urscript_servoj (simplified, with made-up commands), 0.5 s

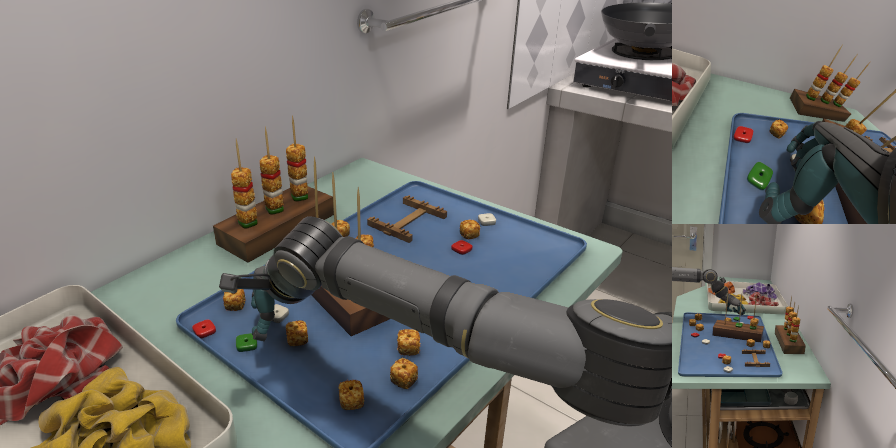R joints 86 -71 96 75 55 50 55, 487 419 40, 14 32 -94, 92 -38 0, 30, tips 13 10 91, 13 68 91, 5 37 63. Torso joints 384. Base. Camera -141 634 578, 75 -42 -51, -51 -86 -5
servoj([1.5090, -1.2449, 1.6809, 1.3035, 0.9603, 0.8675, 0.9647])
rq_move(160)
set_thumb([0.013, 0.010, 0.091])
set_index([0.013, 0.068, 0.091])
set_middle([0.005, 0.037, 0.063])
set_torso([0.384])
set_base([0.000, 0.000, 0.0000])

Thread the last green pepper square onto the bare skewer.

servoj([1.5322, -1.2471, 1.7268, 1.2622, 0.9148, 0.8568, 1.0059])
rq_move(174)
set_thumb([0.013, 0.015, 0.091])
set_index([0.013, 0.063, 0.091])
set_base([0.000, 0.000, -0.0001])
